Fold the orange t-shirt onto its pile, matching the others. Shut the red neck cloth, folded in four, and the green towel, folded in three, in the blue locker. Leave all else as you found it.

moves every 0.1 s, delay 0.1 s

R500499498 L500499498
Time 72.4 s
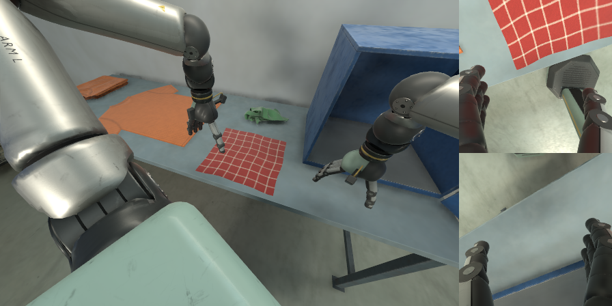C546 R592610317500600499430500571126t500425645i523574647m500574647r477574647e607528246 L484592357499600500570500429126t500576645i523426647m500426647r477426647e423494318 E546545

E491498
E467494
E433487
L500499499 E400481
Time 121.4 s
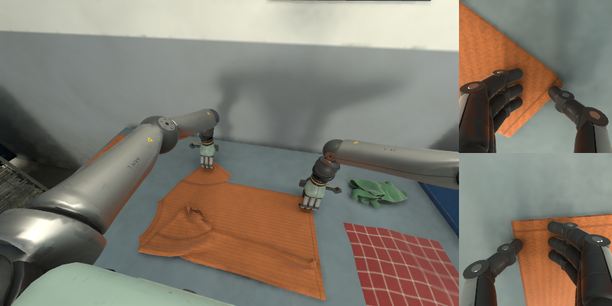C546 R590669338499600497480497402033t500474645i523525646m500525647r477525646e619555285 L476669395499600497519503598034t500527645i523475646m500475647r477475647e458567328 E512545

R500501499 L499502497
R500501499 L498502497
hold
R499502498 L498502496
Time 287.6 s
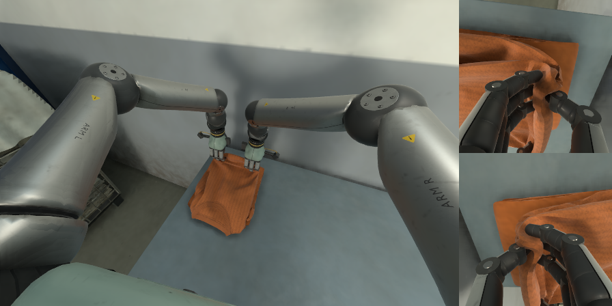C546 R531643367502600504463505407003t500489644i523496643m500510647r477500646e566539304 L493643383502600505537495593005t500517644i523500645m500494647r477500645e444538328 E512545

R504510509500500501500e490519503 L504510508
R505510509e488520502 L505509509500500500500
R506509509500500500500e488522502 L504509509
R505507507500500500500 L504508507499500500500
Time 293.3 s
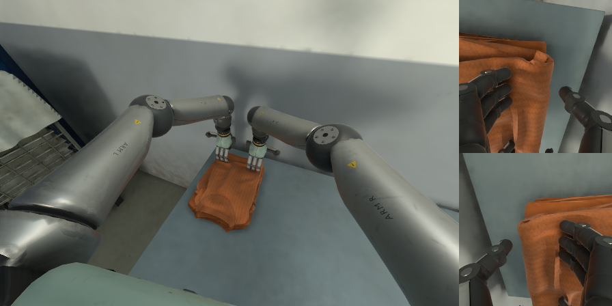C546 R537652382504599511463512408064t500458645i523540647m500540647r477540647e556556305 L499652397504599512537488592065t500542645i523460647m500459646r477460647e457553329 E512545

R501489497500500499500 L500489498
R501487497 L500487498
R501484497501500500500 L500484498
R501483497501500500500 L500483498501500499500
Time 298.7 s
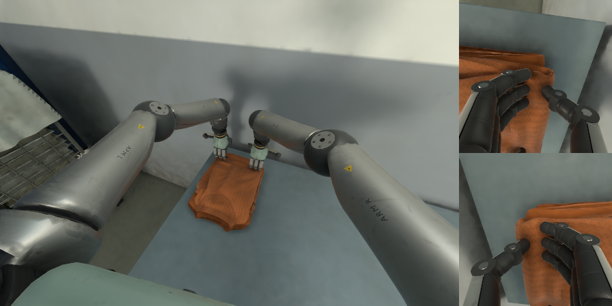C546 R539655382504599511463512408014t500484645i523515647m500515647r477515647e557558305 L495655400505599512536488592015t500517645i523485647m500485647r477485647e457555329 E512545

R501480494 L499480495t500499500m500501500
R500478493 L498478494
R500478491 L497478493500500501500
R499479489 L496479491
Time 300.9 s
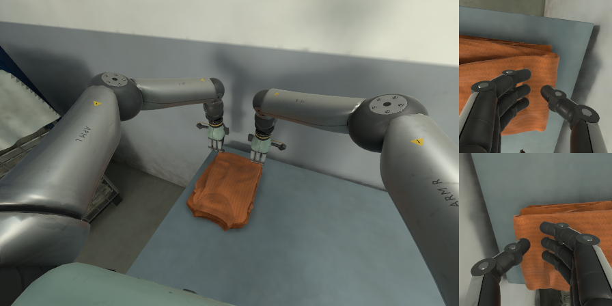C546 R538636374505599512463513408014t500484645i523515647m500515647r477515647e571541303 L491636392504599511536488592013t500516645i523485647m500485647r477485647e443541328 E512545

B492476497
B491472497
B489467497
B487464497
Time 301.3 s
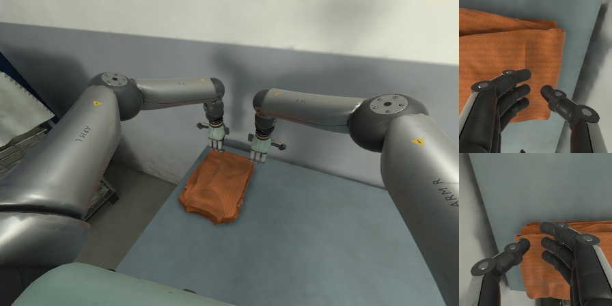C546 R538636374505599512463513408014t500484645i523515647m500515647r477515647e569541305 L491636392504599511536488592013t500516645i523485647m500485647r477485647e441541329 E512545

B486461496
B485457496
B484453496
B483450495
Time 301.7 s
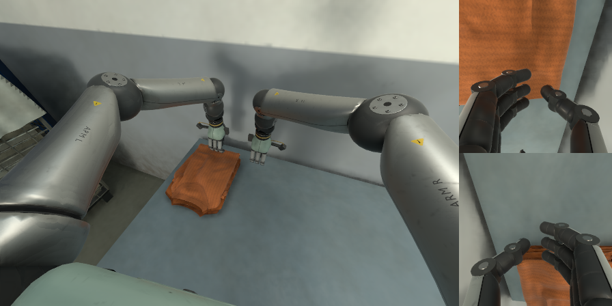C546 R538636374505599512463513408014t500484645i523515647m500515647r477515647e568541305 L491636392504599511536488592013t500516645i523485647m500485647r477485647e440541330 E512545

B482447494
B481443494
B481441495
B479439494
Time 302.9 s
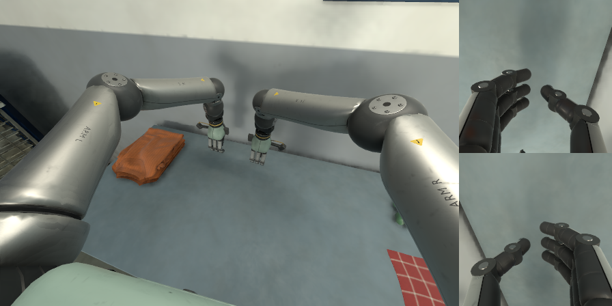C546 R537636374505599512463513408014t500484645i523515647m500515647r477515647e570541304 L491636392504599511536488592013t500516645i523485647m500485647r477485647e442541328 E512545

B476429493
B476429493
B477432493
B476431493
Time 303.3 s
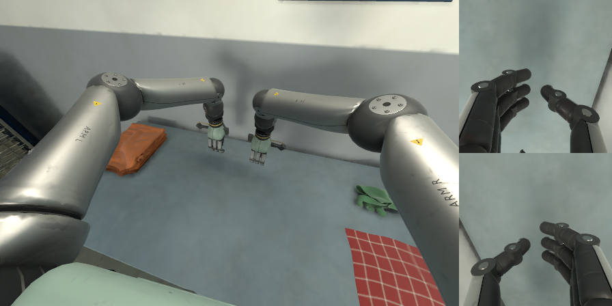C546 R537636374505599512463513408014t500484645i523515647m500515647r477515647e570541304 L491636393504599512536488592013t500516645i523485647m500485647r477485647e442541329 E512545

B476431494
B477433494
B479437493
B479438493
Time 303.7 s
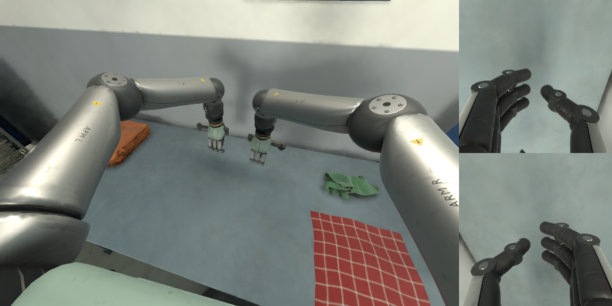C546 R537636374505599512463513408014t500484645i523515647m500515647r477515647e567541306 L491636393504599512536488592013t500516645i523485647m500485647r477485647e439541331 E512545

B480441495
B480443495
B481445495
B482449495
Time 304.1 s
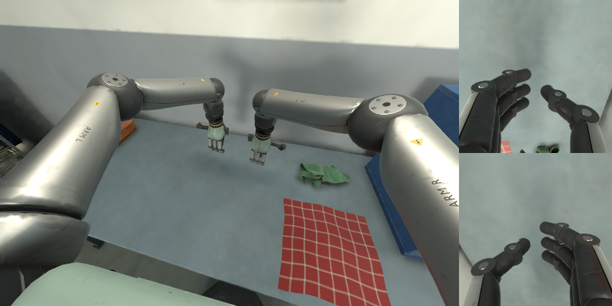C546 R537636374505599512463513408014t500484645i523515647m500515647r477515647e568541306 L491636393504599512536488592013t500516645i523485647m500485647r477485647e440541330 E512545

B484452495
B485455495
B486459496
B487463496
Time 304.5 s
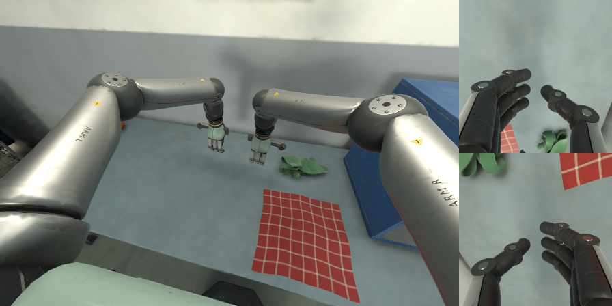C546 R537636374505599512463513408014t500484645i523515647m500515647r477515647e570541304 L491636393504599512536488592013t500516645i523485647m500485647r477485647e442541329 E512545

B489466497
B490470497
B491474498
B493478498
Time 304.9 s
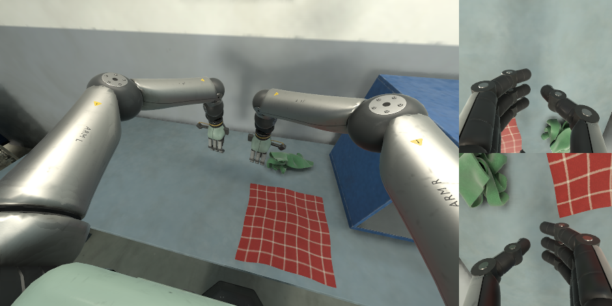C546 R537636374505599512463513408014t500484645i523515647m500515647r477515647e569541305 L491636393504599512536488592013t500516645i523485647m500485647r477485647e441541329 E512545

B494483498
B495487498
B497492499
B499496500
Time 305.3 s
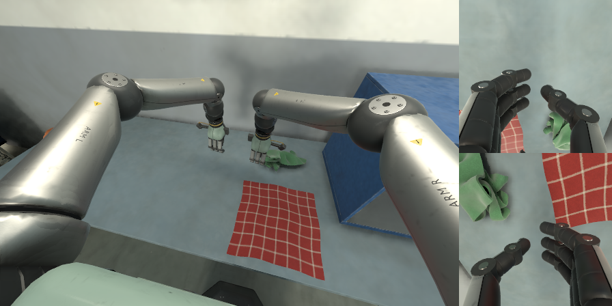C546 R537636374505599512463513408014t500484645i523515647m500515647r477515647e570541304 L491636393504599512536488592013t500516645i523485647m500485647r477485647e442541329 E512545

hold
hold
hold
hold
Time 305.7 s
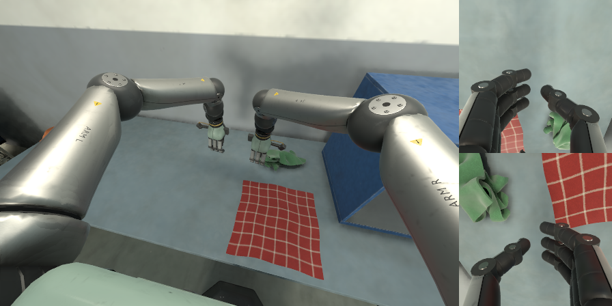C546 R538636374505599512463512408014t500484645i523515647m500515647r477515647e571541304 L491636392504599511536488592013t500516645i523485647m500485647r477485647e443541328 E512545

hold
E496500
E476500
E447500
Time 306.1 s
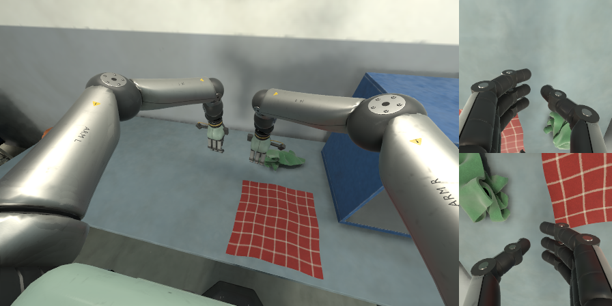C546 R534636375504599512466513407014t500484645i523515647m500515647r477515647e569541306 L487636392504599512534488593013t500516645i523485647m500485647r477485647e440541327 E510545

E422500
E415500
E431500
hold
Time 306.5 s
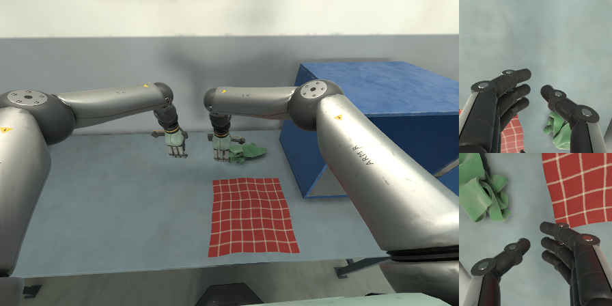C546 R481636376500599513500513401014t500484645i523515647m500515647r477515647e537541323 L430636376500599512499488599013t500516645i523485647m500485647r477485647e409541298 E490545

hold
hold
hold
hold
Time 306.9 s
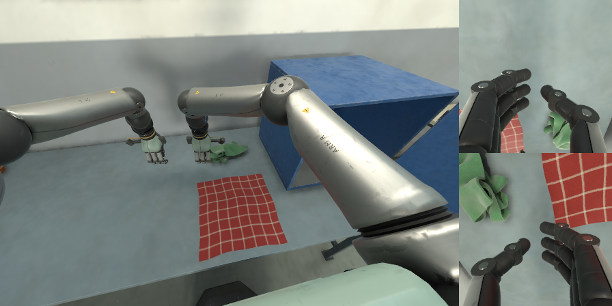C546 R475636375500599513504513401014t500484645i523515647m500515647r477515647e534541324 L425636373499599512496488599013t500516645i523485647m500485647r477485647e407541295 E488545

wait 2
R503499498500498500500t500496500i500504500m500503500r500503500 L503499493500498500500t500503500i500497500m500497500r500498500
R505499497500495500500t500493500i500507500m500507500r500507500 L506499487500495500500t500507500i500494500m500493500r500494500
R508499497499491500500t500490500i500510500m500510500r500510500 L510499481499491500500t500510500i500491500m500490500r500491500
R510500496499488499500t500489500i500510500m500510500r500511500 L514499476499489499500t500511500i500489500m500489500r500489500
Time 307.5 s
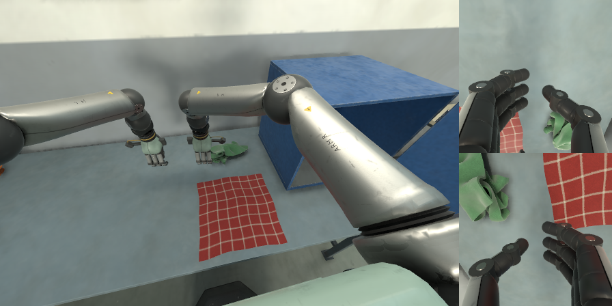C546 R477636374499599512514512402028t500477645i523522647m500522647r477522647e536540325 L428636367498599511486488598027t500523645i523479647m500478647r477479647e404541293 E488545

R512500496499486499500 L518500471499487499500
R513501495498485500500r500504500 L520501467498484499500
R514501496498484500500 L522502467498484499500e495501497
R513502496499484499500 L523502468498484499500e500494499
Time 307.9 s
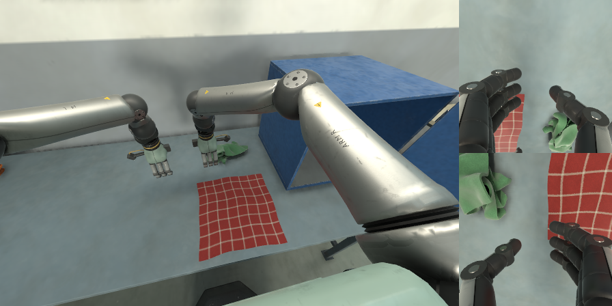C546 R482637373497600509536509407039t500470645i523528647m500527647r477528647e542538326 L437637354497600509464490593039t500529645i523472647m500472647r477472647e399541290 E488545

R513502496499484499500 L523503468497484499500e501496500
R512503495498483499500 L525503469498484499500e503500502
R513503496498484499500 L526503470498484499500e506497503
R512503496499484500500 L526503470498483499500e508495504
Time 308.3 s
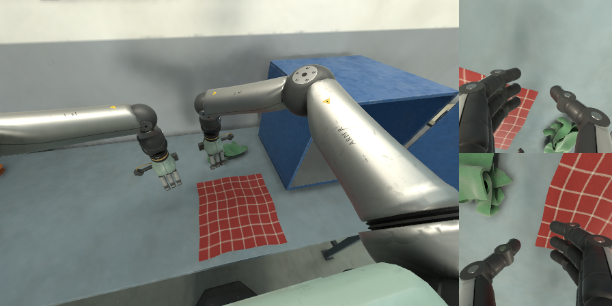C546 R487638372497600506555507417040t500470645i523528647m500527647r477528647e546536327 L446638342497600507445493583040t500529645i523472647m500472647r477472647e399539290 E488545

R512503495499484500500 L527504471498483499500
R512504496498484499500 L527504472498484499500e511501507
R510504496498484499500 L527504473498484499500e512498507
R510504496499484499500 L528504474498484498500e512499507
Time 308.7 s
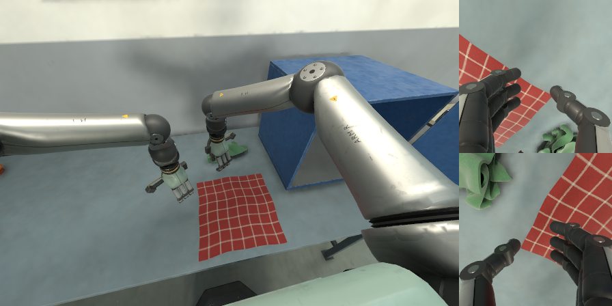C546 R491640370497600503574504433040t500470645i523528647m500527647r477528647e549535327 L457640330496600504426495567040t500529645i523472647m500472647r477472647e403538292 E488545

R510504495499484499500e505506502 L529504474498484498500
R511505495499484499500e505506502 L530505474499484498500
R510506495500484499500e503503501 L532506475499484499500
R509506496500484498500e503505501 L534507476499483499500e523505512
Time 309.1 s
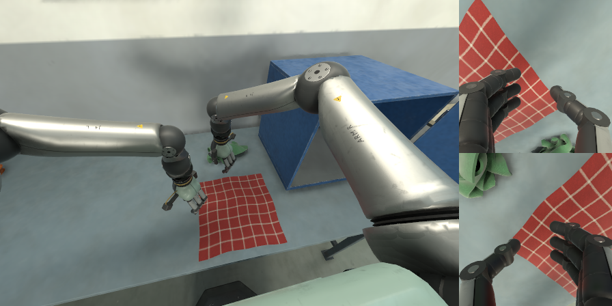C546 R495643369498600501588502453040t500470645i523528647m500527647r477528647e552536327 L470643320498600502412498547040t500529645i523472647m500472647r477472647e409540296 E488545

R510507495500484498500e504509502 L535507477499483498500e526500511
R510507495500484499500e504507502 L535508478499484498500e524504510
R509508495500484499500e503508502 L536509478499484498500
R508509496500484498500e502509502 L537509479499484498500
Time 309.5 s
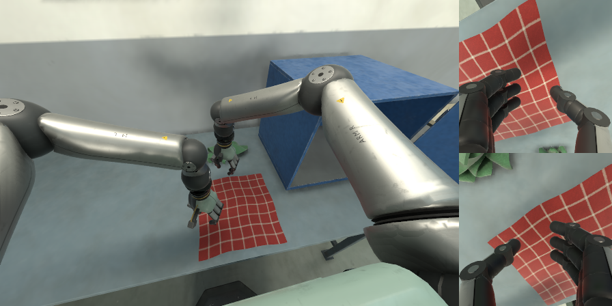C546 R500647367500600501598500479040t500470645i523528647m500527647r477528647e554538328 L488647309501600501402500521040t500529645i523472647m500472647r477472647e420543301 E488545

R508510495500484498500 L538509480500484499500
R508509496500485499500 L538509481500485499500
R508509495500485499500e502507501 L539509482500485498500
R507509495500485499500e503512502 L538509483499485498500
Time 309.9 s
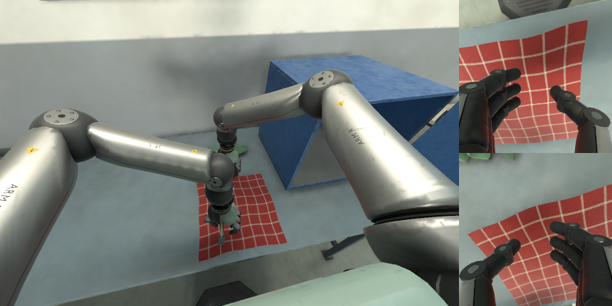C546 R503651366502600501600498500040t500470645i523528647m500528647r477528647e556540329 L503651302502600501400502500040t500529645i523472647m500472647r477472647e435549305 E488545

R506509496499487499500 L533509486499487499500
R504506498500491499500 L526507489500490499500
R502505497500493499500 L518504492500493499500
R501502497500495499500 L511502494500496499500
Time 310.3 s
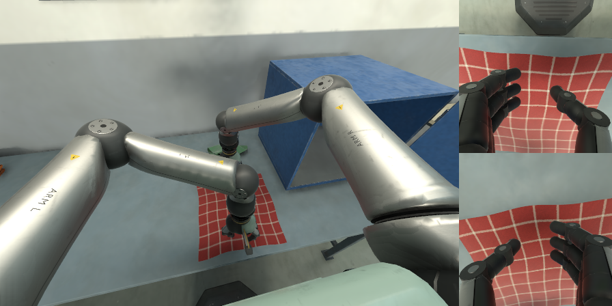C546 R505654365503600501599497516040t500470645i523528647m500528647r477528647e556542329 L514654298503600500401503484040t500529645i523472647m500472647r477472647e446555305 E488545

L505501497
hold
hold
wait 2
R498499499 L498499499
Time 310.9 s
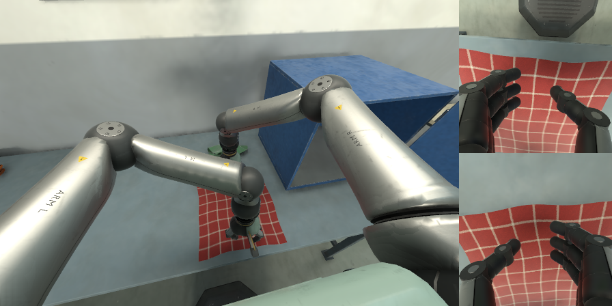C546 R505655365503600501598496518040t500470645i523528647m500528647r477528647e556542329 L516655297503600500402503483040t500529645i523472647m500472647r477472647e447555305 E488545

hold
hold
hold
R500501500 L500501500
R500503501e499509501 L500503501
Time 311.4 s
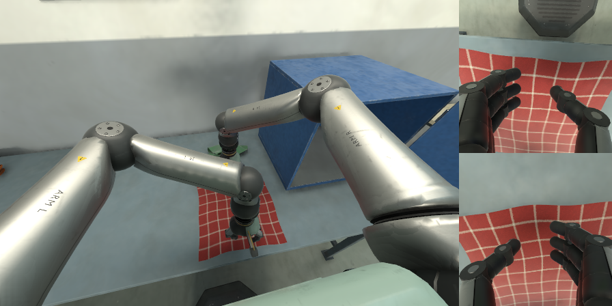C546 R505655365503600501598496518040t500470645i523528647m500528647r477528647e556543329 L516655298503600500402503483040t500529645i523472647m500472647r477472647e447555306 E488545

R500506502e501514502 L501506501500499500500
R501508503e498513501 L502508501
R501510503e497512501 L502511502
R501511503 L502512501
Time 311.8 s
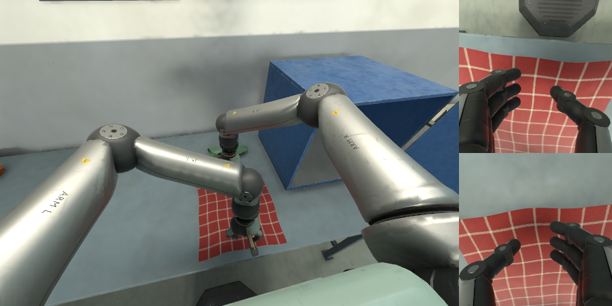C546 R505658366503600500598497518040t500470645i523528647m500528647r477528647e556547330 L517658298503600500402503482040t500529645i523472647m500472647r477472647e448558305 E488545

R501511502 L501512501
R500513500 L500514499
R499512499 L500513499
R499512498 L500513499
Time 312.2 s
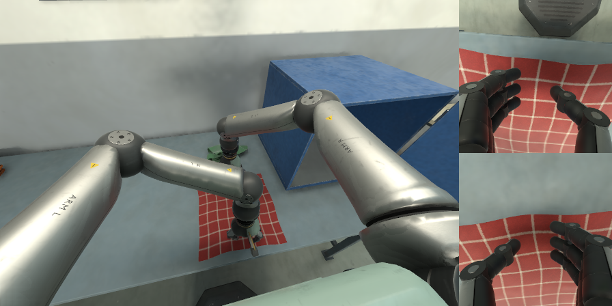C546 R505664367503600500598497518040t500470645i523528647m500528647r477528647e554552330 L517664299503600500402503482040t500529645i523472647m500472647r477472647e449562305 E488545

R500510499 L500511499
R500508499 L499509499
R500505499 L499506499
R500503499 L500503499
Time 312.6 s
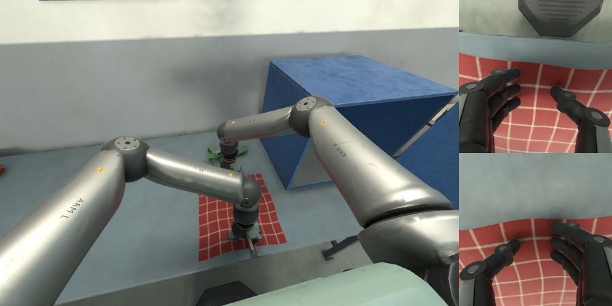C546 R505669367503600500598497518040t500470645i523528647m500528647r477528647e553555330 L517669299503600500402503482040t500529645i523472647m500472647r477472647e450565305 E488545

L500501499
hold
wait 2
R499500499 L499500499
L499501499
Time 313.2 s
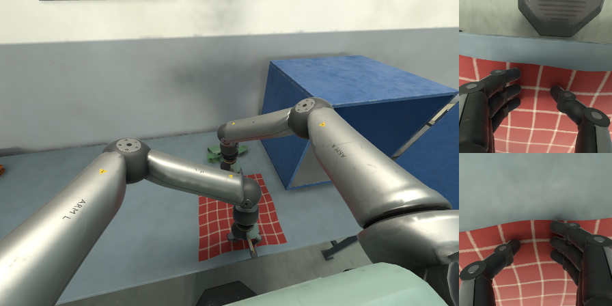C546 R505669367503600501598497518040t500470645i523528647m500528647r477528647e553555330 L517670299503600500402503482040t500529645i523472647m500472647r477472647e450565305 E488545

R500501498 L499502499
L500502499
R500501499
Lt500501500
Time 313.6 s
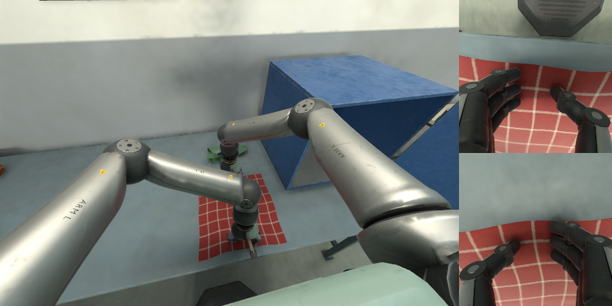C546 R505670367503600501598497518039t500470645i523528647m500528647r477528647e553556330 L517670299503600500402503482040t500529645i523472647m500472647r477472647e450566305 E488545

R500501499
Rt500500501
hold
R500502499t500499501
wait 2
R501502499t500501501i500498500m500498500r500498500 Lt500499501i500502500m500502500r500502500
Rt500504500i500495500m500494500r500495500 Lt500496500i500505500m500506500r500505500
R501501499t500505500r500495500 Lr500505500
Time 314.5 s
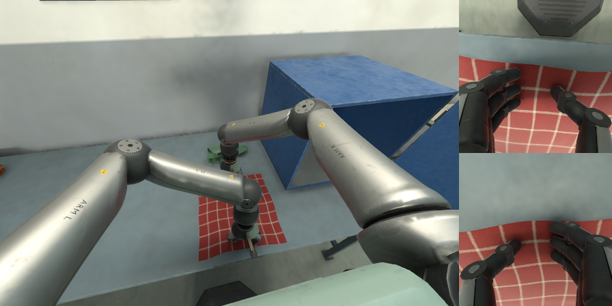C546 R505670368503600500598497518037t500472645i523527647m500527647r477527647e553556330 L517670300503600500402503482039t500529645i523473647m500473647r477473647e450566305 E488545

Rt500505500i500495500m500494500r500495500 Lt500495500i500505500m500506500r500505500
Rt500505500i500495500m500494500r500495500 Lt500496500i500505500m500506500r500505500
Rt500505500i500495500m500494500r500495500 Lt500496500i500505500m500506500r500505500
Rt500504500i500495500m500494500r500495500 Lt500496501i500505500m500506500r500505500
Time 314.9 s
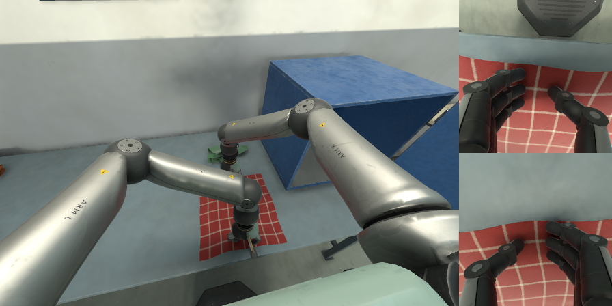C546 R505670368503600501598497518023t500477645i523520647m500518647r477520647e553555330 L517670299503600500402503482026t500524644i523480647m500481647r477480647e450566305 E488545

Rt500504500i500495500m500494500r500495500 Lt500496501i500505500m500506500r500505500
Rt500504500i500495500m500494500r500495500 Lt500496501i500505500m500506500r500505500
Rt500504501i500495500m500494500r500495500 Lt500495500i500505500m500506500r500505500
Rt500504501i500495500m500494500r500495500 Lt500495500i500505500m500506500r500505500
